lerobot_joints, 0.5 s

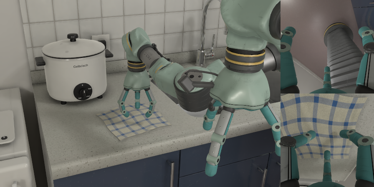R joints 69 4 75 87 65 131 -20, 438 -541 893, 0 0 -100, 38 93 0, 62, tips 0 -38 147, 35 20 147, -34 20 147. L joints 107 10 -91 95 -109 110 -41, 453 -22 1075, 0 0 -100, 0 -100 0, 142, tips 0 82 147, 71 -41 147, -71 -41 147. Torso joints 376. Camera 784 371 1398, -33 -85 -41, -93 37 0
{"right_j1.pos": 68.6, "right_j2.pos": 4.0, "right_j3.pos": 74.7, "right_j4.pos": 86.6, "right_j5.pos": 65.4, "right_j6.pos": 131.2, "right_j7.pos": -20.4, "right_grip.pos": 44, "right_thumb_x.pos": 0.0, "right_thumb_y.pos": -37.9, "right_thumb_z.pos": 146.9, "right_index_x.pos": 35.1, "right_index_y.pos": 20.1, "right_index_z.pos": 147.2, "right_middle_x.pos": -34.1, "right_middle_y.pos": 19.6, "right_middle_z.pos": 146.9, "left_j1.pos": 106.7, "left_j2.pos": 10.4, "left_j3.pos": -91.5, "left_j4.pos": 94.7, "left_j5.pos": -109.2, "left_j6.pos": 109.8, "left_j7.pos": -41.3, "left_grip.pos": 100, "left_thumb_x.pos": 0.0, "left_thumb_y.pos": 82.0, "left_thumb_z.pos": 146.6, "left_index_x.pos": 71.1, "left_index_y.pos": -41.0, "left_index_z.pos": 146.5, "left_middle_x.pos": -71.1, "left_middle_y.pos": -41.0, "left_middle_z.pos": 146.5, "t1.pos": 375.9}

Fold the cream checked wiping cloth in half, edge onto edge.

{"right_j1.pos": 69.0, "right_j2.pos": 7.6, "right_j3.pos": 68.2, "right_j4.pos": 70.6, "right_j5.pos": 71.0, "right_j6.pos": 131.3, "right_j7.pos": -6.1, "right_grip.pos": 22, "right_thumb_x.pos": 0.0, "right_thumb_y.pos": -21.9, "right_thumb_z.pos": 145.9, "right_index_x.pos": 19.2, "right_index_y.pos": 11.1, "right_index_z.pos": 145.8, "right_middle_x.pos": -19.2, "right_middle_y.pos": 10.9, "right_middle_z.pos": 145.4, "left_j1.pos": 106.7, "left_j2.pos": 10.4, "left_j3.pos": -91.4, "left_j4.pos": 94.8, "left_j5.pos": -109.1, "left_j6.pos": 109.8, "left_j7.pos": -41.3, "left_grip.pos": 100, "left_thumb_x.pos": 0.0, "left_thumb_y.pos": 82.0, "left_thumb_z.pos": 146.6, "left_index_x.pos": 71.1, "left_index_y.pos": -41.0, "left_index_z.pos": 146.5, "left_middle_x.pos": -71.1, "left_middle_y.pos": -41.0, "left_middle_z.pos": 146.5, "t1.pos": 375.9}
